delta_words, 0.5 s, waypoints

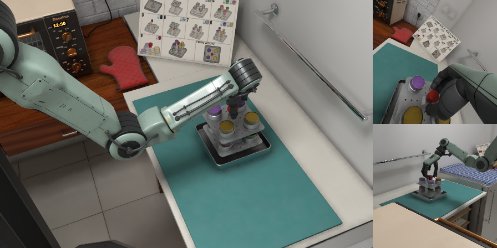R 97 889 919, 1 100 0, 3 0 100, 42, tips 19 26 149, 31 86 150, 8 86 150, -13 48 80. Camera 1866, -4 72 69, 100 6 0

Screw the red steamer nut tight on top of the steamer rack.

R right 1 ccw 37 tipleft 1 close 15t500509500i500492500m500491500r500500500
